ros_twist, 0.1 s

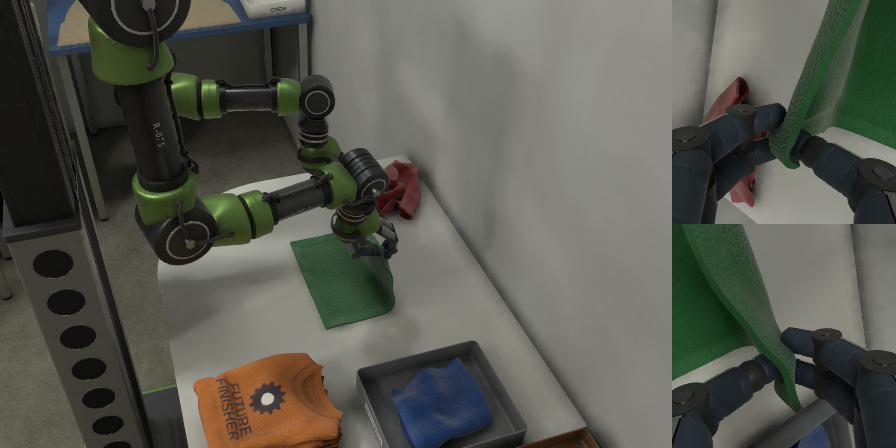R 478 -107 156, 53 9 -84, 84 -16 52, 0, tips 0 -4 141, 12 7 144, -12 7 144. L 477 110 157, 53 -8 -84, -84 -17 -52, 0, tips 0 3 140, 12 -7 144, -12 -5 144. Base. Camera 61 -1103 1152, 23 72 -65, 95 -30 0

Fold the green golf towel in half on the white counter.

right_twist: {linear: {x: 0.027, y: 0.000, z: -0.037}, angular: {x: -0.03, y: 0.05, z: -0.01}}
right_gripper: {position: 0.000}
right_thumb: {thumb_x: 0.000, thumb_y: 0.000, thumb_z: 0.000}
right_index: {index_x: 0.000, index_y: 0.000, index_z: 0.000}
right_middle: {middle_x: 0.000, middle_y: 0.000, middle_z: 0.000}
left_twist: {linear: {x: 0.030, y: -0.001, z: -0.036}, angular: {x: -0.03, y: 0.05, z: 0.00}}
left_gripper: {position: 0.000}
left_thumb: {thumb_x: 0.000, thumb_y: 0.000, thumb_z: 0.000}
left_index: {index_x: 0.000, index_y: 0.000, index_z: 0.000}
left_middle: {middle_x: 0.000, middle_y: 0.000, middle_z: 0.000}
cmd_vel: {linear: {x: 0.000, y: 0.000}, angular: {z: 0.00}}
